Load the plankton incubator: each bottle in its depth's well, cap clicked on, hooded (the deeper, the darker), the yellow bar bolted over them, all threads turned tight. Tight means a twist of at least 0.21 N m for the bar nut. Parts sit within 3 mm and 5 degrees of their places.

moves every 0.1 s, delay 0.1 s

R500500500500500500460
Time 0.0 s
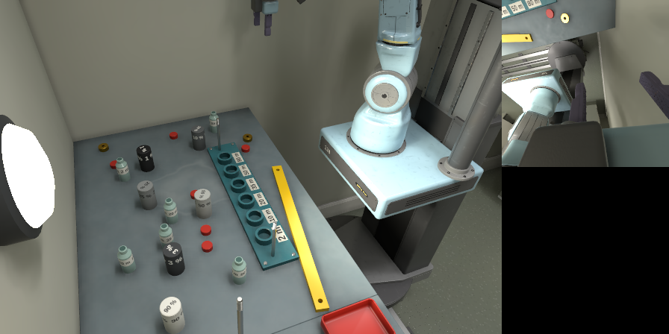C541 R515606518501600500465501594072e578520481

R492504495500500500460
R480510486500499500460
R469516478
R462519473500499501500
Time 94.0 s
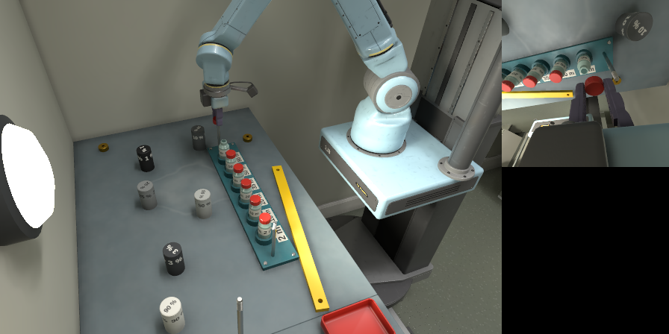C541 R484653466500600501465499594025e535537468

R503521498
R500510500
hold
hold
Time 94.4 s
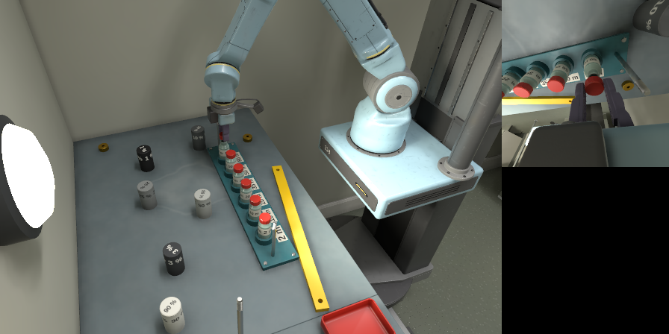C541 R486660465500600500465500594025e531540468

hold
R499503501
R499506501501500501500
R499507501
R500508500
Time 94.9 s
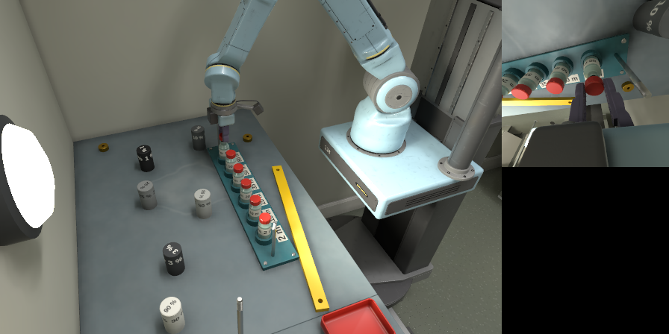C541 R486662465499600501465499594025e530541467

R500509500
R500509500
R500509500
R500509500
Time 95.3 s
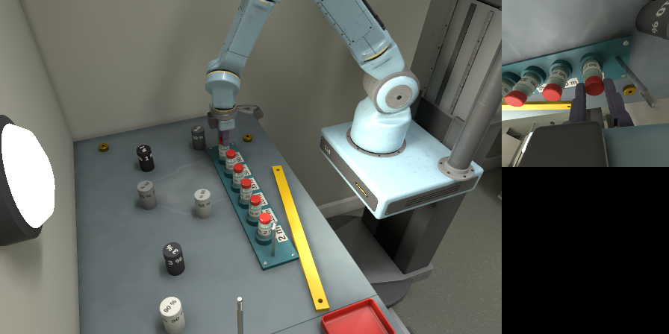C541 R486665465499600501465499594025e528543467

R500510500
R500509500
R500503500
R500497500
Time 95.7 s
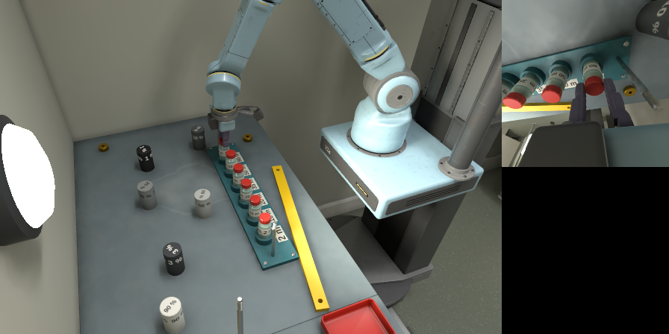C541 R486665465498600501465498594025e528543467

R500496500
hold
hold
hold
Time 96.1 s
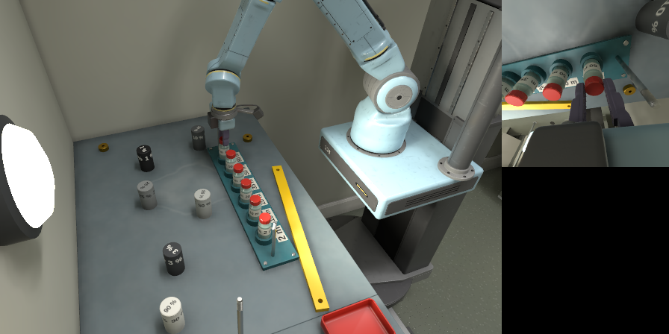C541 R486664465499600501465499594025e528542467

R500501500
R500503500
R500503500
hold
hold
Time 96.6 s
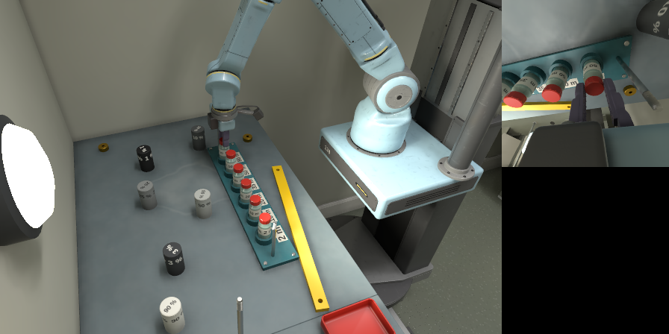C541 R486665465499600501465499594025e528543467

R500500500500500500519
hold
hold
hold
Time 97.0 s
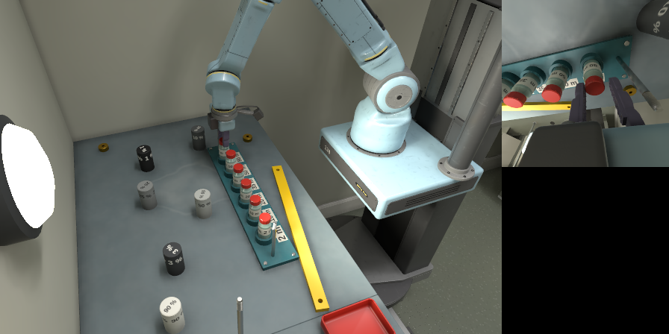C541 R486665465499600501465499594044e528543467

hold
R500498499
R500495497
R500486490500499500500
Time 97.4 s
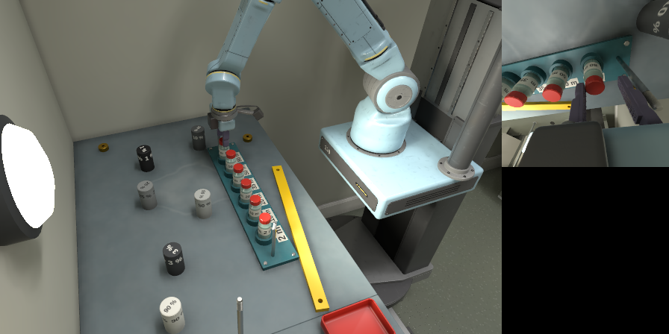C541 R486664465499600501465499594044e529542467

R498480482500498500500
R496483467500496500500
R494491453500494500500
R493496446500493500500
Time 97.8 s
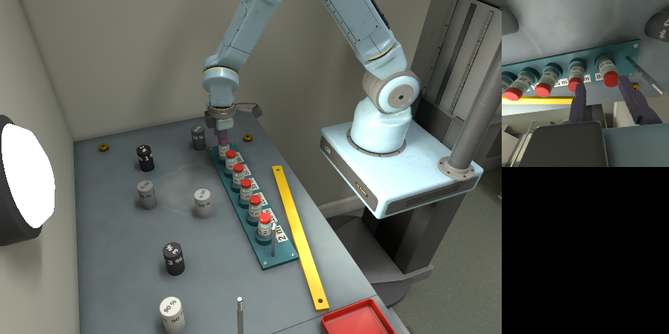C541 R484657451499600501460499592044e533540460

R493499445499493501500
R493500446499494501500
R493501445500494500500
R493501445500493500500
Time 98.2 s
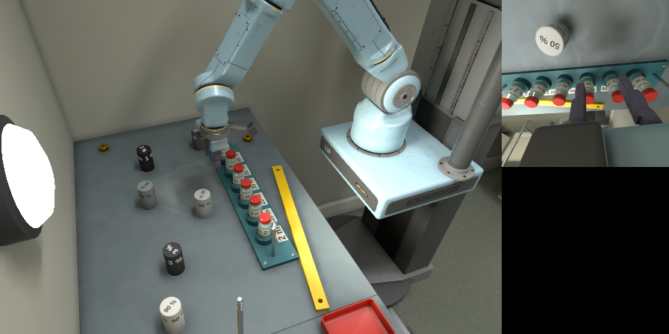C541 R481657428498600500451499587044e532543448

R494502446499493500500
R494501446499493501500
R493501447499494501500
R493501446499494500500
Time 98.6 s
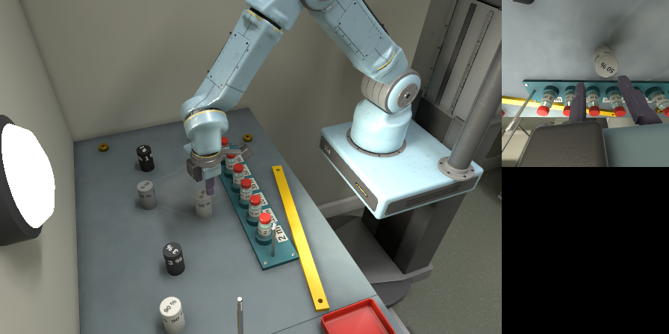C541 R478658404498600499443499582044e530549436

R493501445500493500500
R493501446500493501500
R493501446499494501500
R493501447499494500500
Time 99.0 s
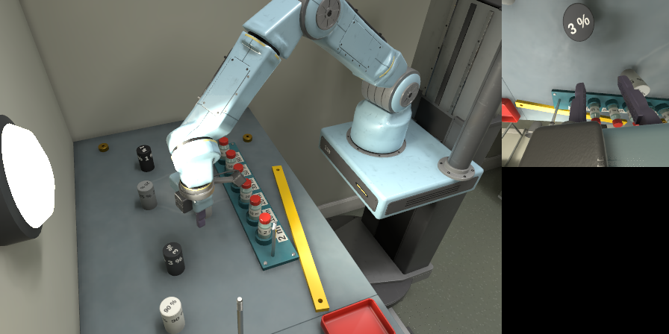C541 R475658381497600499435499576044e528559424

R493501447499494500500
R493501446499493501500
R494502447499493501500
R494503451499494500500
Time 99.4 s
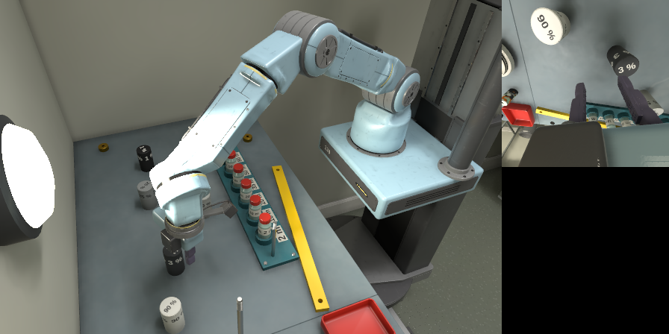C541 R473659357497600497427500569044e527573412

R494503456500495500500
R495506463500496501500
R497511474499497501500
R497510486
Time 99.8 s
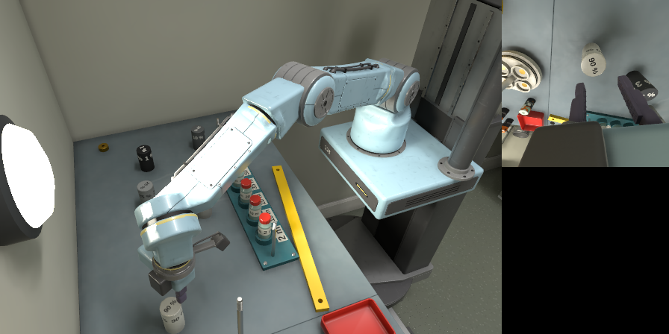C541 R471662342497600497423499564044e526591402

R498505494
hold
hold
hold
R500500500500500500506
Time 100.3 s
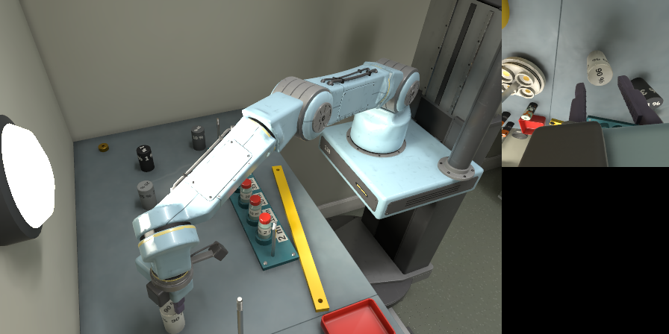C541 R470663340497600497423500564044e526594401

hold
hold
hold
R500503500
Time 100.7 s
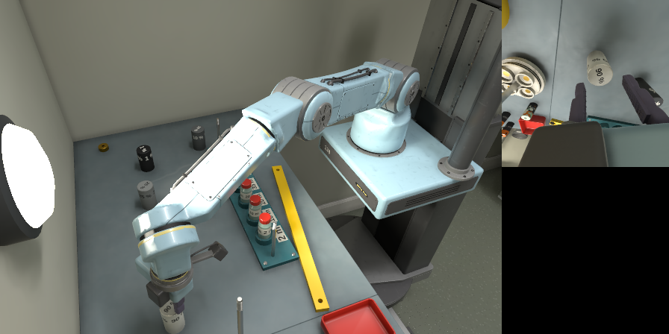C541 R470663340497600497423500564050e526594401

R500509500
R499514500
R499517500
R499516500
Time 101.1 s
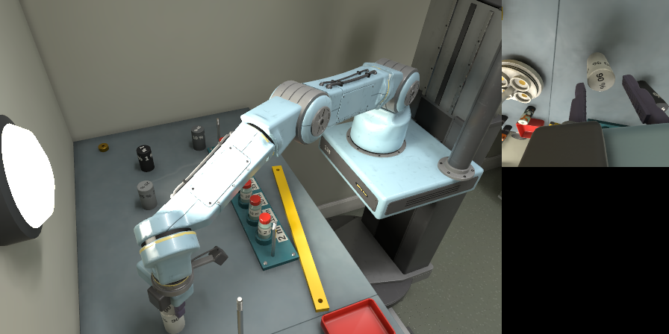C541 R470668340497600497423500564050e525597401

R499513501
R498508501
R499503501
hold
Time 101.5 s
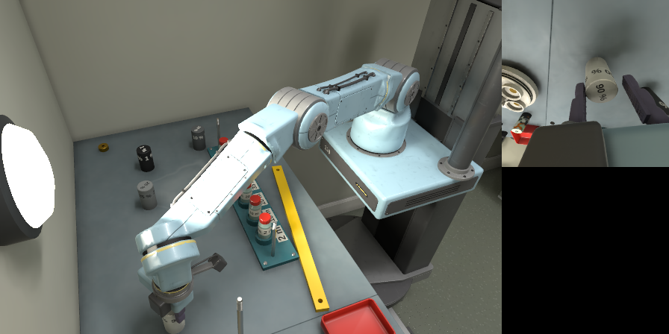C541 R470672341497600497423500564050e524599401

hold
hold
R500500500500500500486
hold
hold
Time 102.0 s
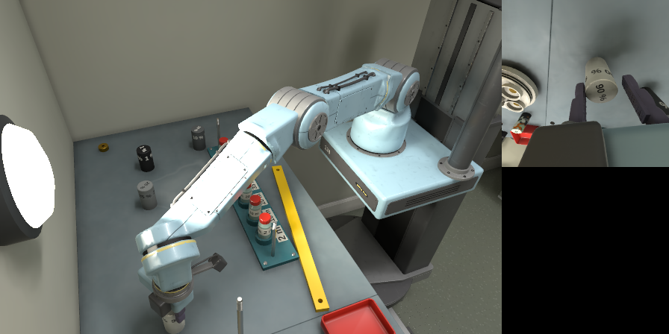C541 R470672341497600497423500564041e524599401

hold
hold
hold
R503494502500501500495
R506483507500502500500
